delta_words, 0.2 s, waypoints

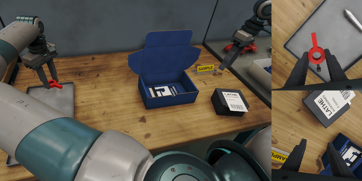R 440 440 655, -20 98 -4, -77 -18 -61, 52. L -355 526 586, 0 100 0, -39 0 -92, 40. Base. Camera 612, 4 69 73, 100 -5 0

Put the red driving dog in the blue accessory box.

R right 0 L right 63 up 45 near 6 cw 6 close 11 B500500500
